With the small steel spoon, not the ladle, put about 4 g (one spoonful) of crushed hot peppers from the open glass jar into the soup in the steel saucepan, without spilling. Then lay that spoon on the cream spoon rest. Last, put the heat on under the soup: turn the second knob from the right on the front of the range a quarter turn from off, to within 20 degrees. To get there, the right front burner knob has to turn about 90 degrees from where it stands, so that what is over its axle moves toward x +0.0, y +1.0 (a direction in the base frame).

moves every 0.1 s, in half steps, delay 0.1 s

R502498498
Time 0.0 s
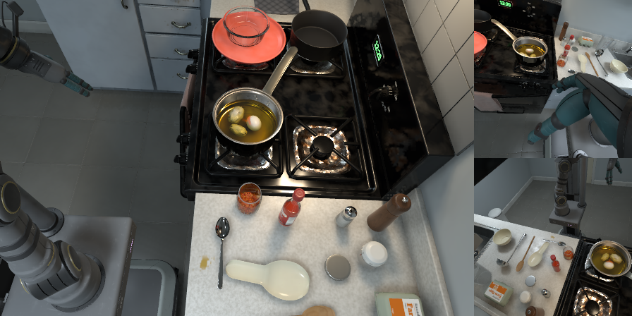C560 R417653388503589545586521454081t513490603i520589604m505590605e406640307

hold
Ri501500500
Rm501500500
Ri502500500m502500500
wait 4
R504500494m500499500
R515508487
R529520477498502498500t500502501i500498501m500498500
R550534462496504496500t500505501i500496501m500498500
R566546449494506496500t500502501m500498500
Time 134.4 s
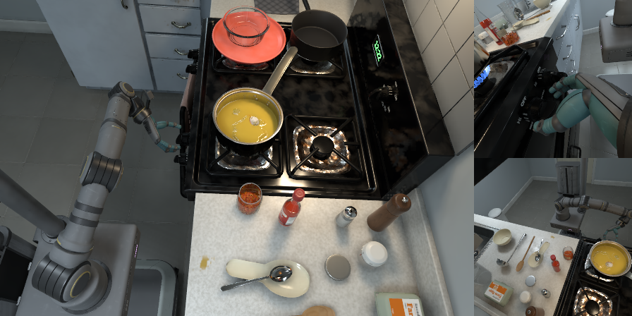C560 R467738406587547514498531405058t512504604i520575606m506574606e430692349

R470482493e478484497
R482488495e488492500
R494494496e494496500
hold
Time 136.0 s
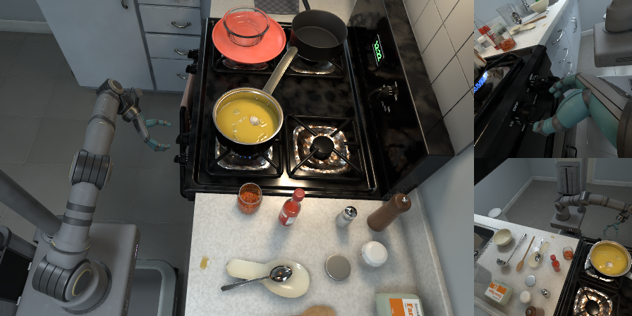C560 R461734405587547514498531405060t512503604i520575606m506576606e426688348

hold
hold
hold
hold
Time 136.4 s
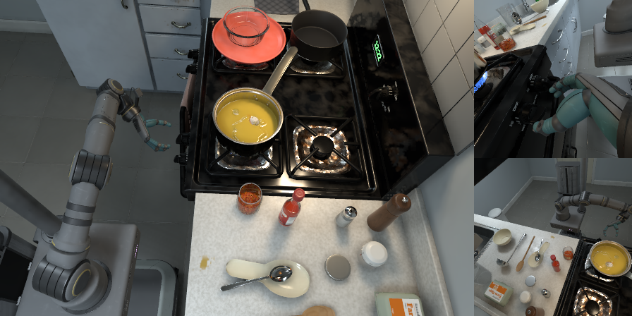C560 R461734405587547514498531405060t512503604i520575606m506576606e426688348

hold
hold
hold
hold
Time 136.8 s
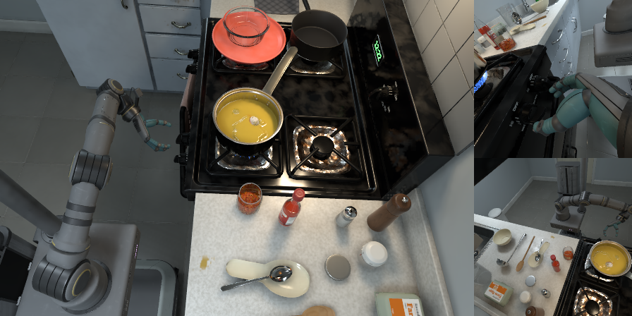C560 R461734405587547514498531405060t512503604i520575606m506576606e426688348

hold
hold
hold
hold
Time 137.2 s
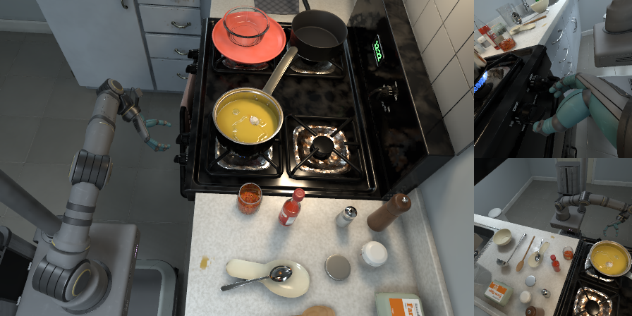C560 R461734405587547514498531405060t512503604i520575606m506576606e426688348

hold
hold
hold
hold
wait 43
done
